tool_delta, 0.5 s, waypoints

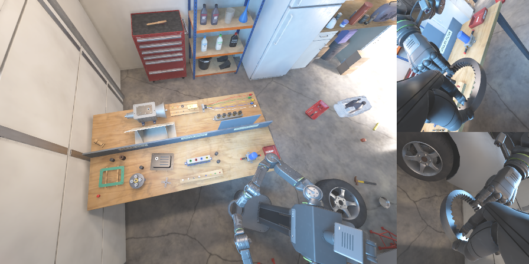R 351 1203 -80, -20 98 7, -33 0 -94, 0, tips 13 31 104, 13 48 105, 6 38 52, -9 36 47, -18 35 43. L 313 1204 -185, -20 98 7, -33 0 -94, 0, tips 13 -29 103, 14 -46 105, 6 -38 53, -9 -36 47, -18 -35 43. Base. Camera 1447, 4 93 37, 100 -4 0

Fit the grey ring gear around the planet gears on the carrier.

R499500500500500500501t506536477i510461469m500500500r500500500l501499501 L499500500500500500499t503464478i509539468m500500500r500500500l501501501 B604525481
